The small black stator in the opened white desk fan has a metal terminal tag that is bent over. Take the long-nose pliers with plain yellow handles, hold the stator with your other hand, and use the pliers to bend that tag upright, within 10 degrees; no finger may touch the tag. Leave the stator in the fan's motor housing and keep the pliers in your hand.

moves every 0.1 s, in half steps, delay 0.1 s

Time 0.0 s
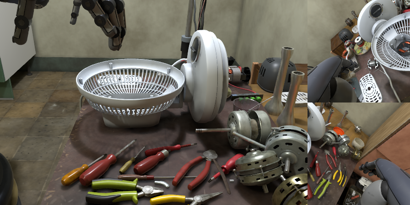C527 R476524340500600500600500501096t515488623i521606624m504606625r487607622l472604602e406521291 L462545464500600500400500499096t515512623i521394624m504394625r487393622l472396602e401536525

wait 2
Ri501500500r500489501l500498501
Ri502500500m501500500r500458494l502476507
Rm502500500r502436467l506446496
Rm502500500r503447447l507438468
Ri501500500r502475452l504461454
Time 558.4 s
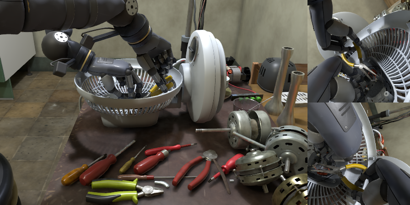C527 R511573413547585478517516597001t515535625i516558625m506545563r489543556l478542551e433517344 L490587423539592505408539500000t514460623i523452625m506443625r490459560l478460554e430511487

R504504505
hold
hold
hold
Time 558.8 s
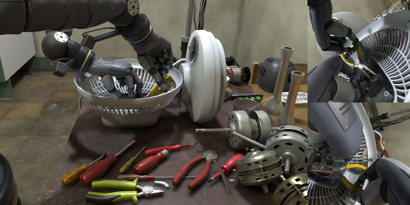C527 R511573414547585478515517597001t515535625i516558626m506545563r489543556l478542551e433517345 L490587423539592505408539500000t514460623i523452625m506443625r490459560l478460554e430511487

R503504501500496500500
R503502503
R504502505500496500500
R502504506498494501500
R502504506
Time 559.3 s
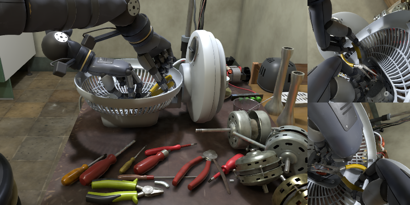C527 R511573415548585479513517598001t515535625i516558626m506545563r489543556l478542551e433517345 L490587423539592505408539500000t514460623i523452625m506443625r490459560l478460554e430511487

R502504506500496500500
R503504503500496500500
hold
hold
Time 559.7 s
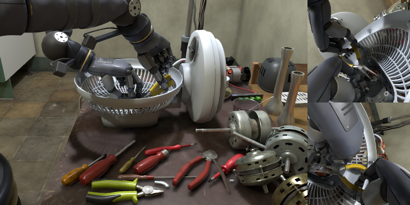C527 R511573415549585480509517598001t515535625i516558626m506545563r489543556l478542551e433518346 L490587423539592505408539500000t514460623i523452625m506443625r490459560l478460554e430511487

hold
R504504498501500502500t502511497i502489496
R504504498503502501500t502510497
R503504497i501489496
R503504497503502501500i501490496
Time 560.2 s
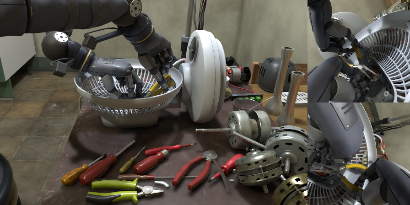C527 R512573415549585481510516598001t516535625i517558626m506545563r489543556l478542551e433518345 L490587423539592505408539500000t514460623i523452625m506443625r490459560l478460554e430511487

R503504497503502503500t501509497
R504504498
hold
hold
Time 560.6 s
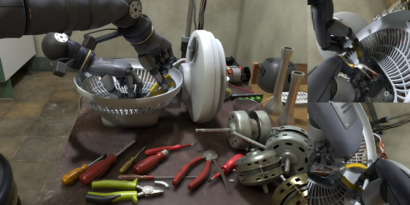C527 R512573414548586482511515598002t515535625i516558625m507545563r489543556l478542551e433518345 L490587423539592505408539500000t514460623i523452625m506443625r490459560l478460554e430511487

hold
R504504498501502502500i501491497
R503504497503504501500
R502504495
R504504494503502501500
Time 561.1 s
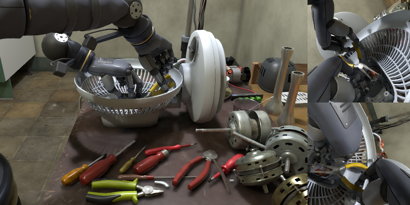C527 R512573414547586482513514598002t515535624i516558625m507545563r489543556l478542551e433518344 L490587423539592505408539500000t514460623i523452625m506443625r490459560l478460554e430511487

R505504496503502501500
R504504498503502501500
hold
hold
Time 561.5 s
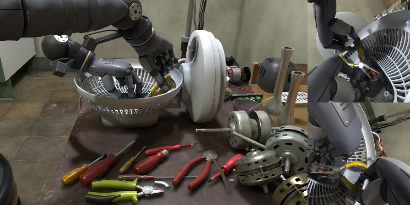C527 R512573413547587483514512598002t515535624i516558625m507545563r489543556l478542551e433519343 L490587423539592505408539500000t514460623i523452625m506443625r490459560l478460554e430511487

Rt501505499i501495499
Rt501500500i500499500
Rt500498500i500501500
Rt500497500i500503500
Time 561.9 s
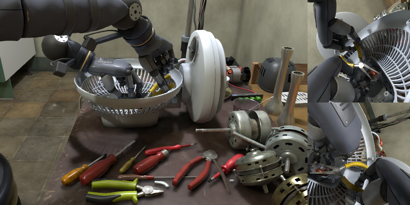C527 R512573413547587483514512598004t516534625i516559626m507545563r489543556l478542551e433519343 L490587423539592505408539500000t514460623i523452625m506443625r490459560l478460554e430511487

hold
Rm500500501r500500501l500500501
Rm500498504r500499504l500499504
Rm500497505r501497505l501497504
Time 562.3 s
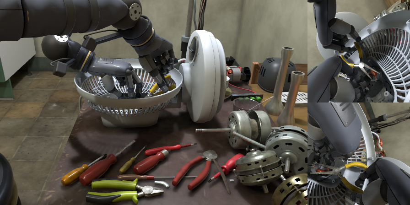C527 R512573413546587483514512598006t515532625i516561626m507545564r490542557l478541552e433519343 L490587423539592505408539500000t514460623i523452625m506443625r490459560l478460554e430511487

Rm500500505r500498506l501499504
Rm500500503r500500504
Rm500500502r500500504l500500502
Rm500500502r500501503l500500502
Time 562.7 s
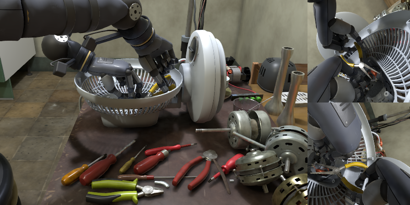C527 R512573413547587483514512598006t515532625i516562626m507543569r490541563l478540556e433519343 L490587423539592505408539500000t514460623i523452625m506443625r490459560l478460554e430511487

Rm500500502r500500502
Rm500500502r500500502l501500502
Rm500500502
Rm500500502
Rm500500502l500500501
Rm500500502
hold
R501502502
R501500502
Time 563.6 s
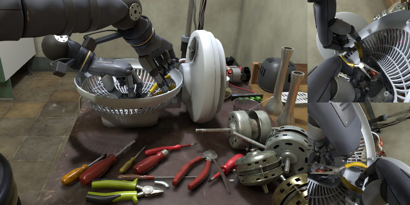C527 R512573413546587483514512598006t515532625i516562626m507543574r490541566l478540559e433519343 L490587423539592505408539500000t514460623i523452625m506443625r490459560l478460554e430511487

R500498500
R500498500e500486496
R501498502e502486499
R499498503e498496496
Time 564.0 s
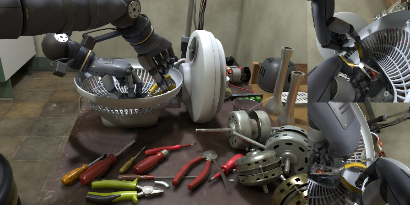C527 R511572413547587483514512598006t515532625i516562626m507543574r490540566l478540559e433517342 L490587423539592505408539500000t514460622i523452625m506443625r490459560l478460554e430511487

R499498503e498498496
R500498500
R500500500 L497528503
R501498502
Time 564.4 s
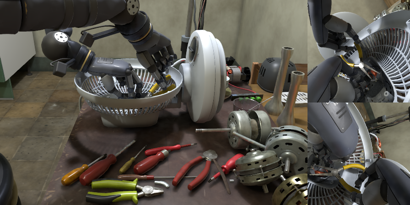C527 R510571414547587483514512598006t515532625i516562626m507543574r490540566l478540559e433516342 L490587423539592505408539500000t514460622i523452625m506442625r490459560l478460554e430511487

R501498502
hold
R502502499
hold
